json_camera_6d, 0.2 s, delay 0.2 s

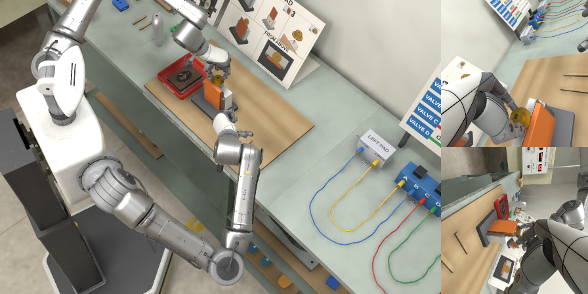R 54 -77 1787, 56 -14 82, -66 -68 33, 70, tips 9 -8 134, 17 109 135, 7 47 80, -11 44 71. L -9 -251 1917, -3 51 86, -100 2 -4, 12, tips 15 -30 134, 16 -70 136, 7 -48 67, -11 -47 60. Base. Camera 1677, 2 -52 -85
{"right": {"position": [0.054, -0.077, 1.787], "rotation": [-0.508, 0.721, 0.472, -0.657, -0.678, 0.328], "gripper": 0.070, "thumb": [0.009, -0.008, 0.134], "index": [0.017, 0.109, 0.135], "middle": [0.007, 0.047, 0.080], "ring": [-0.011, 0.044, 0.071]}, "left": {"position": [-0.009, -0.251, 1.917], "rotation": [0.039, 0.862, -0.505, -0.999, 0.020, -0.043], "gripper": 0.012, "thumb": [0.015, -0.030, 0.134], "index": [0.016, -0.070, 0.136], "middle": [0.007, -0.048, 0.067], "ring": [-0.011, -0.047, 0.060]}, "base": [0.000, 0.000, 0.000]}

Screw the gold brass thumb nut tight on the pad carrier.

{"right": {"position": [0.054, -0.077, 1.787], "rotation": [-0.508, 0.720, 0.472, -0.657, -0.679, 0.328], "gripper": 0.070, "thumb": [0.009, -0.008, 0.133], "index": [0.017, 0.111, 0.135], "middle": [0.007, 0.047, 0.079], "ring": [-0.011, 0.044, 0.071]}, "left": {"position": [-0.009, -0.251, 1.917], "rotation": [-0.231, 0.830, -0.507, -0.973, -0.206, 0.105], "gripper": 0.012, "thumb": [0.015, -0.030, 0.133], "index": [0.016, -0.070, 0.136], "middle": [0.007, -0.048, 0.067], "ring": [-0.011, -0.047, 0.060]}, "base": [0.000, 0.000, 0.001]}
